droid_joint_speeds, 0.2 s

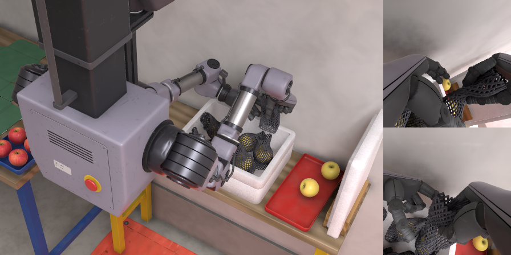R joints 34 -9 96 -5 -99 11, 599 -196 225, -10 17 -98, 99 -11 -12, 4, tips 15 36 125, 21 55 126, 5 55 125, -11 40 64, -27 38 58. L joints 52 -17 33 66 -68 10, 609 -163 197, -49 -86 -12, -85 45 25, 82, tips 15 2 125, 25 -95 125, 5 -96 125, -11 -40 66, -27 -38 59. Torso joints 518. Base. Camera -654 -622 1376, 63 36 -69, 52 -85 3

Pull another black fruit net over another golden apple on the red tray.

[0.10, -0.17, -0.21, -0.16, 0.11, 0.02, 0.99, 0.000, 0.000, 0.000, 0.000, 0.000, 0.000, 0.000, 0.000, 0.000, 0.000, 0.000, 0.000, 0.000, 0.000, 0.000, 0.00, 0.00, 0.00, 0.00, 0.00, 0.00, 0.15, 0.000, 0.000, 0.000, 0.000, 0.000, 0.000, 0.000, 0.000, 0.000, 0.000, 0.000, 0.000, 0.000, 0.000, 0.000, 0.000, 0.000, 0.000, 0.00]
